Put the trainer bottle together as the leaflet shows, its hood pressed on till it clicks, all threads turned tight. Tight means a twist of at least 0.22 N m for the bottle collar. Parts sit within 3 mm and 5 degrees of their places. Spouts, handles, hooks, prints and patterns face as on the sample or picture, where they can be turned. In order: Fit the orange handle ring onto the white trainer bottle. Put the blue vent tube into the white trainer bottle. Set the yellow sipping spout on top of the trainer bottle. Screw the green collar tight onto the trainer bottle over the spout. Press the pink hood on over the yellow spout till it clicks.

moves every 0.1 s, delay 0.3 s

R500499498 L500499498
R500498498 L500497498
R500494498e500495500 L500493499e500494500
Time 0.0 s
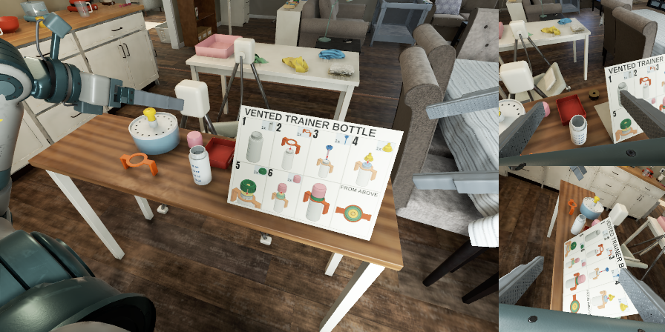C543 R564552323438558553545472585128e647575248 L448562378553551567582487444128e366596314

R501488499e500490500 L500487499e500488500
R501481499e500483500 L500481499e500481500
R501475498e500478501 L500475498e500476501
R500469498e500472502 L501469498e499470502
R500466498e500469502 L501466498e498466503
R500468498e500470501 L501468498e499468502
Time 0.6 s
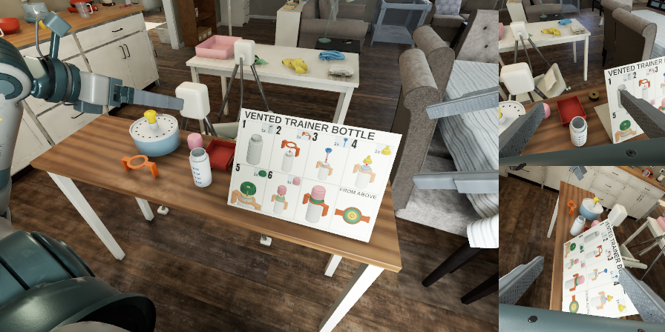C543 R564552323438558553545472585128e647574248 L448562378553551567582487445128e366595314

R500469498e500471501 L500469498e499469502
R500472498e500474500 L500472498e500472501
R500474499e500476500 L500473498e500474500
R500474499e500476500 L500473498e500474500
R500474498e500476500 L500474498e500474500
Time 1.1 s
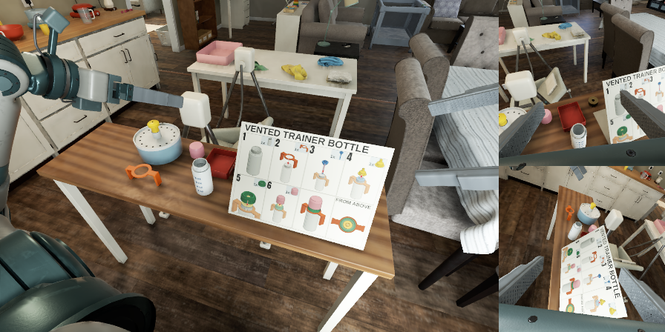C543 R564550323438558553545472585128e647573249 L448560378553551567582487445128e366593315

R501475498e500476500 L501474498e500475500
R501474498e500476500 L501474499e500474500
R501473498e500475500 L501472499e500473500
R500472498e500474500 L500472498e500473500
R500472498e500474500 L500472498e500473500
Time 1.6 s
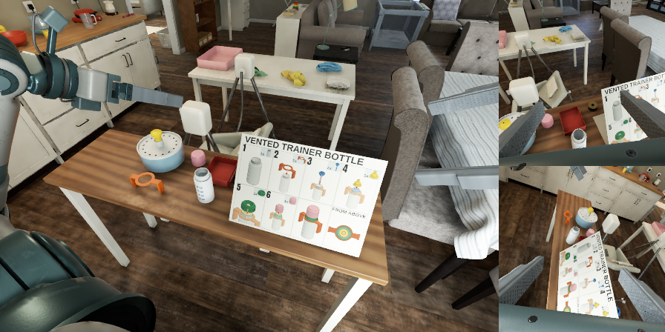C543 R564550323438558553545472585128e647573248 L448561378553551567582487445128e366593315

R500472498e500474500 L500472498e500472500
R500472498e500474500 L500471498e500472500
R500472498e500473500 L500471498e500472500
R500472498e500474500 L501471498e500472500
R501473498e500474500 L501472498e500473500
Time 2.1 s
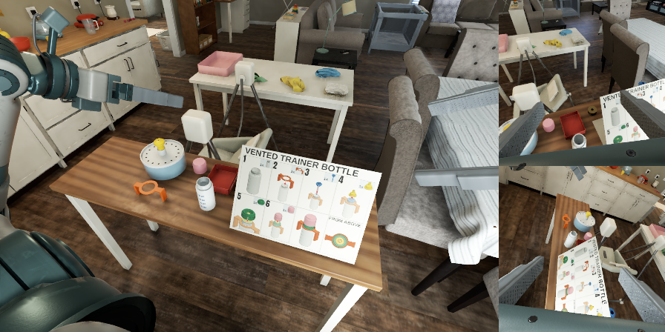C543 R564550323438558553545472585128e647573248 L448561378553551567582487445128e366593314

R501476498e500477499 L501475498e501476498
R501481499e500481498 L500481498e501481497
R500487499 L500487498e501488498
hold
hold
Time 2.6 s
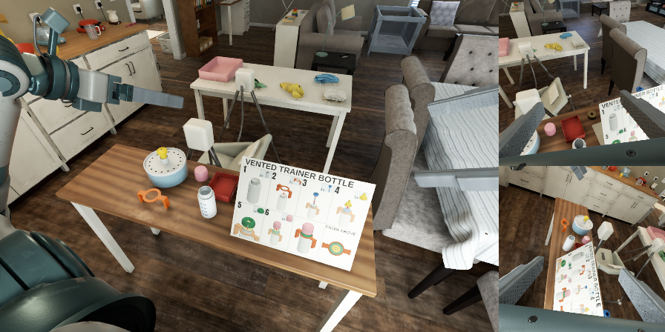C543 R564551323438558553545472585128e647575248 L448561378553551567582487445128e366595314

R501499498
hold
hold
hold
B502502503
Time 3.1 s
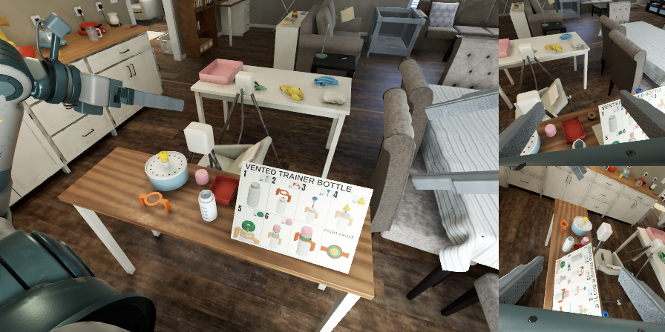C543 R564552323438558553545472585128e647575247 L448562378553551567582487445128e366596314

B509507512
B519515526
B529524540
B537532551
L496503506 B542538560
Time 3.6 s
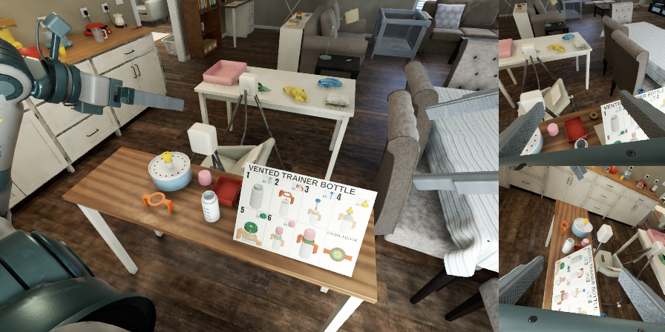C542 R564552323438557553545471584128e646576250 L448561379553551568582488445128e366596317

B545541565
B546541566
B544540564
B540536559
B534530550
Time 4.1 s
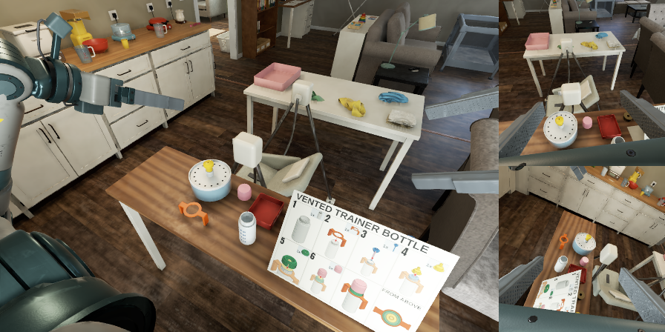C543 R564552323438558552545472585128e646575247 L448563378553551567582487445128e366596313

B526522538
B517514524
B507506510
hold
hold
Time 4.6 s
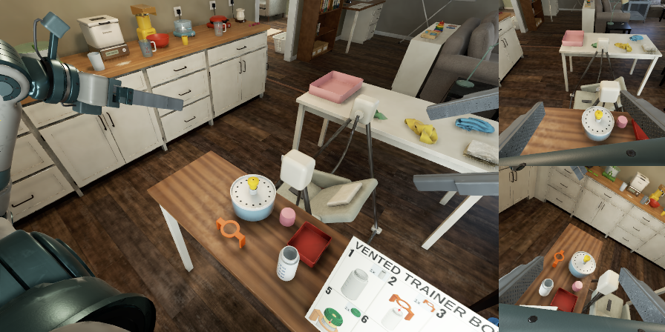C543 R564552322438558552545472585128e648575245 L448563377554551567582487445128e367596311

hold
hold
hold
hold
hold
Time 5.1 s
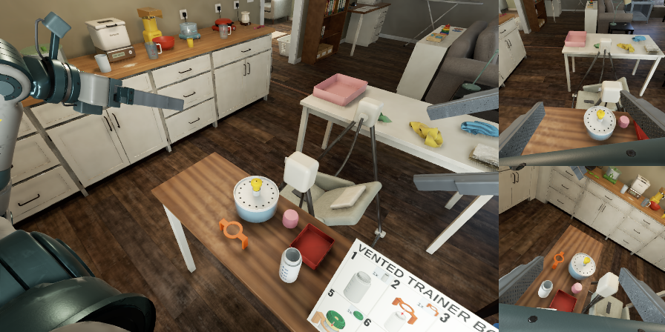C543 R564552323438558553545472585128e646575248 L448562379553551567582487444128e366596315

hold
hold
hold
hold
hold
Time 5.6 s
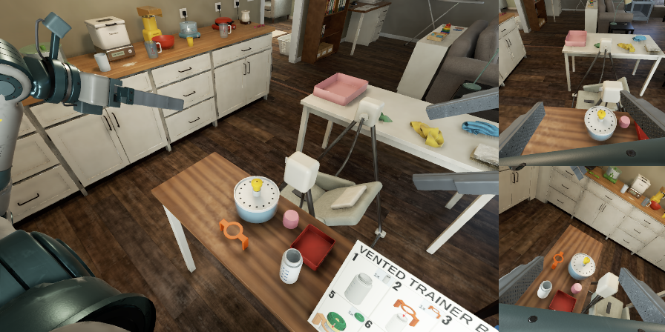C543 R564552323438558553545472585128e647575248 L448562378553551567582487445128e366596314

L503506498500502501464
L506516496499504503500
L511534495498508506500
L516549495497511509500
L519561494496514511500
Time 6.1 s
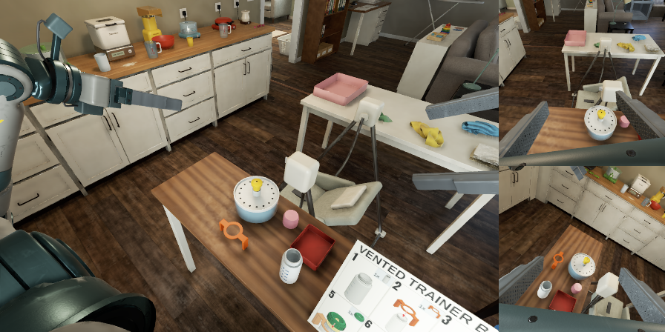C543 R564552323438558553545472585128e647575247 L449565378554552566581488443091e367598313

L521567494495516513500
L521569493495516513500e499509488
L522570493495516513500
L521570492495516513500
L521570492495517513500
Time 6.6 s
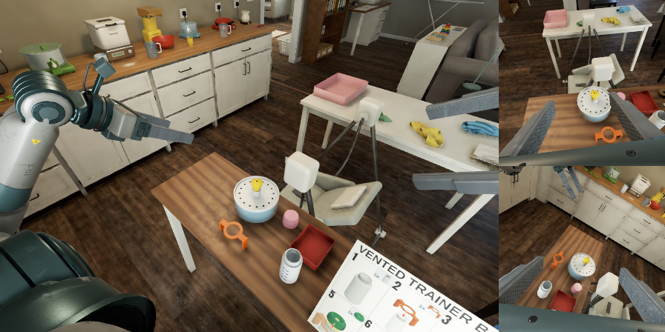C543 R564552323438558553545472585128e647575248 L456589377556564552570496429092e368605307

L520569492495517513500
L520569493495516513500
L519569493495516513500
L519569493495516513500
L519569493495516513500
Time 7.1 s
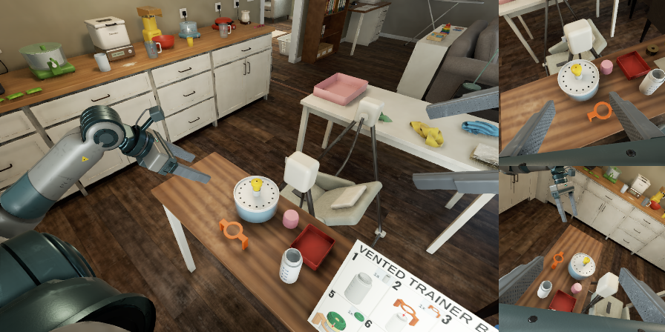C543 R564552323438558553545472585128e647575248 L465619375553578533551502414092e368605308

L519569494496516513500
L518569493496517512500e530521520
L518568493495517512500
L518566493495516512500
L517562494496515512500
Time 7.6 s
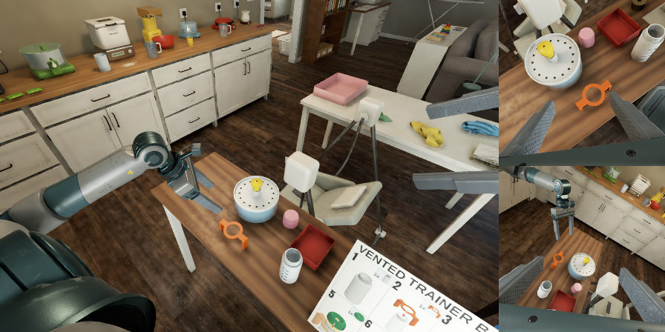C543 R564552323438558553545472585128e647575248 L473649372543589516529503404092e375607316

L514549495497512510500
L509534496498508507500
L505518497499504504500
hold
hold
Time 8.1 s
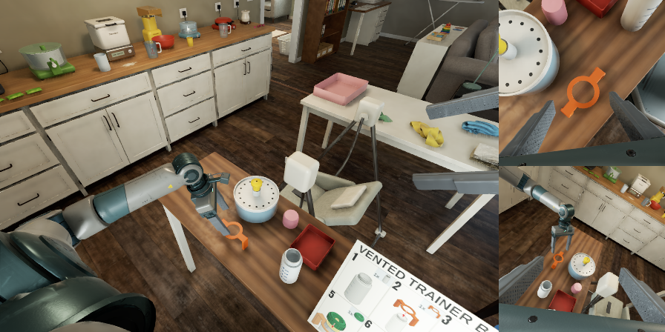C543 R564552323438558553545472585128e646575247 L480674371531595503508500400092e388617322

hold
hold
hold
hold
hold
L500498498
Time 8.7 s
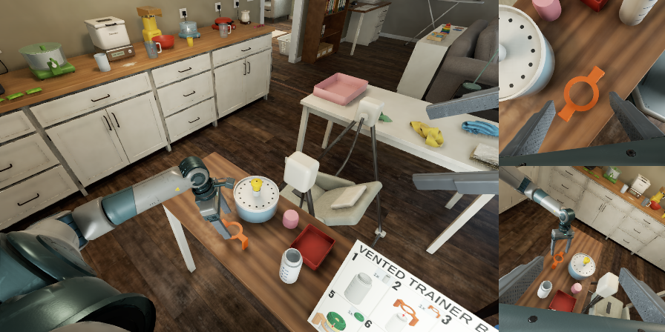C543 R564552323438558553545472585128e647575247 L480676370529596502507500400092e390618322

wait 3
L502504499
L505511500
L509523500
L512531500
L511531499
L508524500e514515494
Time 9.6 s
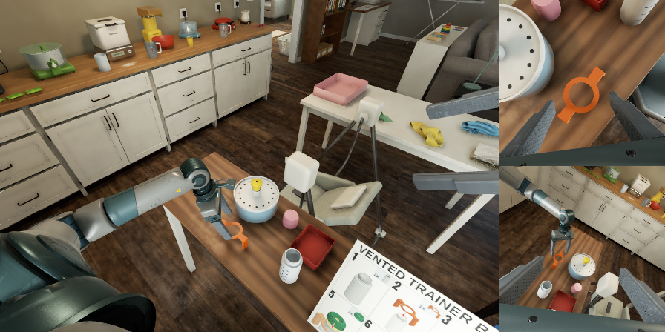C543 R564552323438558553545472585128e647575247 L482679371529596502507500400092e391620322

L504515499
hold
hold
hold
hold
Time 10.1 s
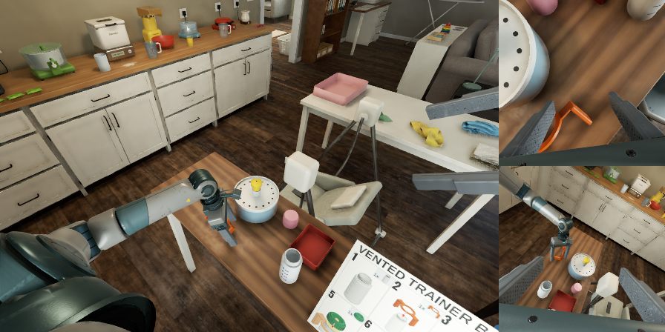C543 R564552323438558553545472585128e646575247 L485689371529596502507499400092e396625320

L500496499500498501460
L499492499499495503460
L498487499498490506460
L496483499496486510479
L494481500495483512500
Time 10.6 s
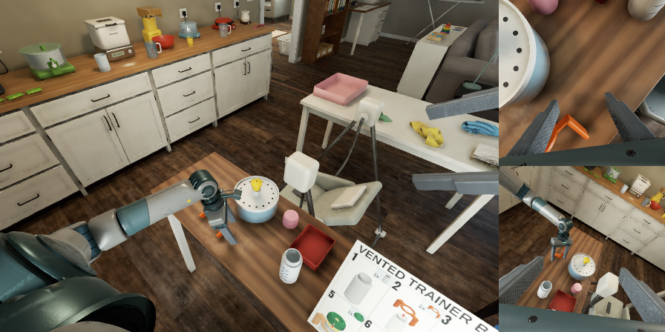C543 R564552323438558553545472585128e647575247 L485688371528596502509499400051e396625320

L493481500495482513500
L491484501495481513500
L490488501495481514500e520497519
L487492502494481514500e515488524
L485495503494481514500e511481528
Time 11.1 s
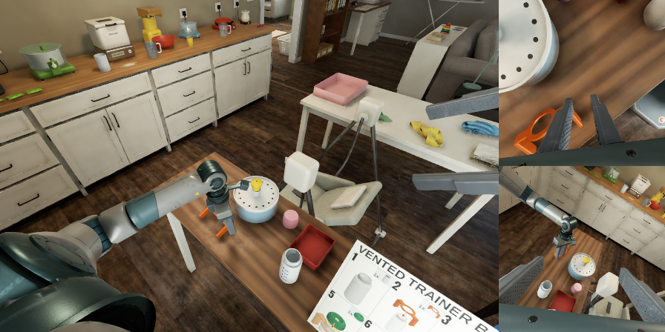C543 R564552323438558553545472585128e646575247 L482681371512599500533496406030e403625326

L483499504495481513500e508479526
L483503504495483512500e507482522
L486504503496486510500e507487516
L489504502497490507500e506491512
L493502501e504495507
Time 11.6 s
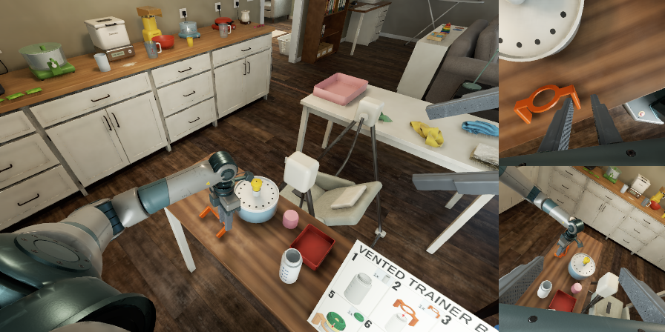C543 R564552323438558553545472585128e646575247 L476680373494600493558498418030e407619335

Le502498504
hold
hold
hold
L499507498
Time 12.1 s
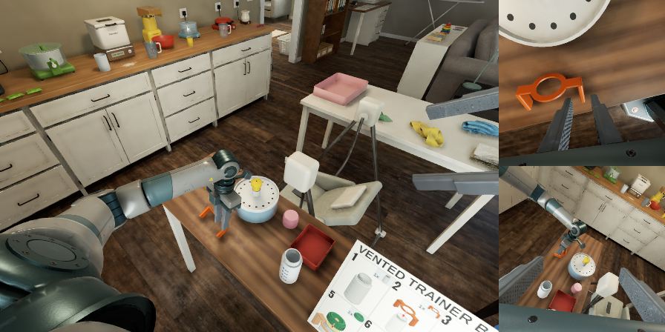C543 R564552323438558553545472585128e646575247 L473681374488599489565500424030e407616338

L498515497500499500500
L497525496
L496530495
L497529496
L497524496
L498515497
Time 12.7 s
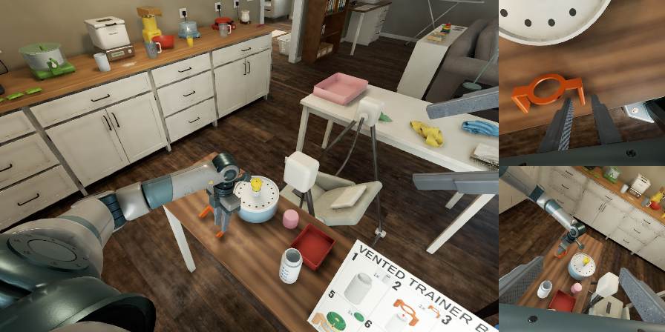C543 R564552323438558553545472585128e646575247 L473687373488599489565499424030e407618336

hold
hold
hold
hold
L500499499501500500470
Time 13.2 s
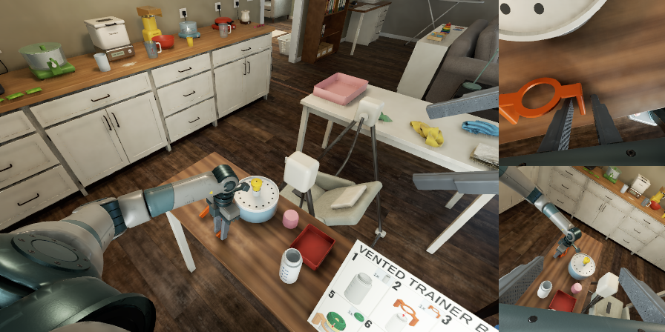C543 R564552323438558553545472585128e646575247 L472695372488599489565499424030e407620335

hold
hold
hold
L499495499
L499488499
L501480500502501497500
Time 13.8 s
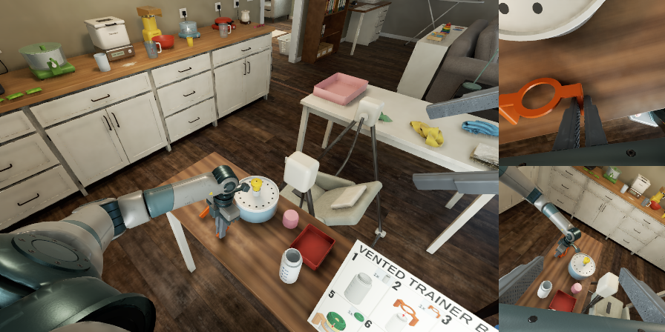C543 R564552323438558553545472585128e646575247 L472695372488599490565500424007e407620334

L504474499505502492500
L508472497509503486500
L512474493511504483500
L515479489513505481500
L519485486513505480500
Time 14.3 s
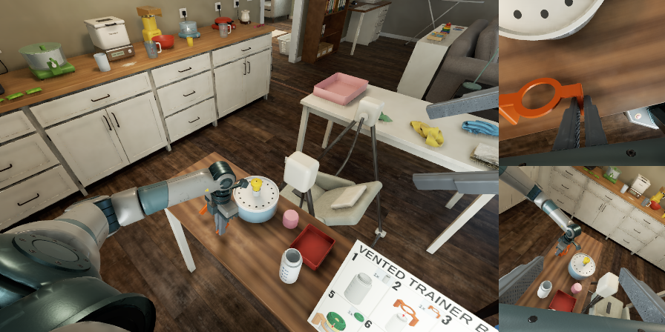C543 R564552323438558553545472585128e646575247 L473688372495600495564499423007e401617333

L520491485513505480500
L520495485513505480500e471500470
L520498485513505480500
L520501484513505480500
L521503482513504480500
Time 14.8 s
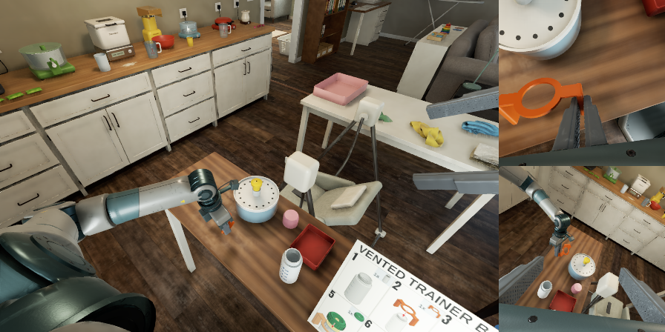C543 R564552323438558553545472585128e647575247 L480682367523596513558497418007e387614324

L522504480513504480500
L523506479513504480500
L524508477514505480500
L524510476513505480500
L524511475513504481500e502527448
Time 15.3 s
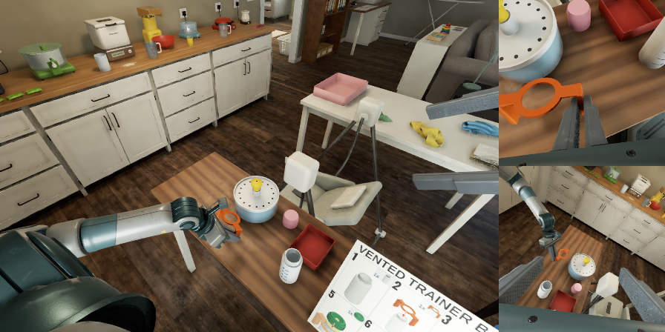C543 R564552323438558553545472585128e647575248 L489684360551582527551497414007e378617309

L521509478511503483500e506526451
L515507482509502488500e507522459
L509504489506501492500e506514474
Le504508488
L502500497
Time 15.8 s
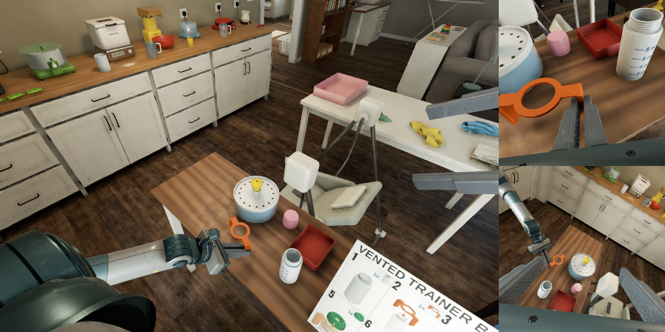C543 R564552323438558553545472585128e647575248 L499688351571561536546499411007e378626289

hold
hold
hold
L500503499
L500508500e505504499
L500513500e507507497
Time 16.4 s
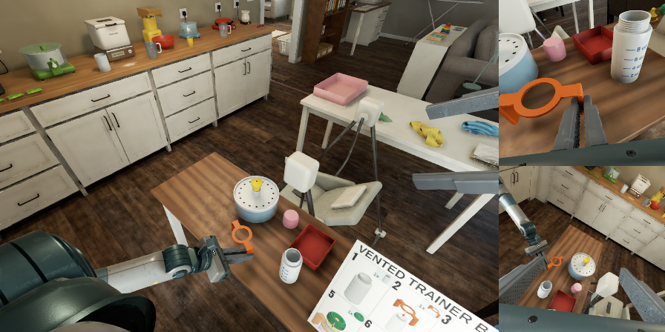C543 R564552323438558553545472585128e647575248 L500689350573557537545500411007e378628285

L500514500e507508495
L500513500e507508495
L500509500e506506495
L500505499e504504497
Le503502499
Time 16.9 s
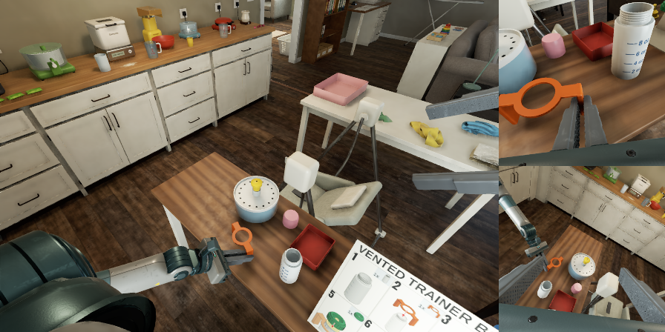C543 R564552323438558553545472585128e647575248 L500693350573557537545500411007e380630284

hold
hold
L499500499500501500522
hold
hold
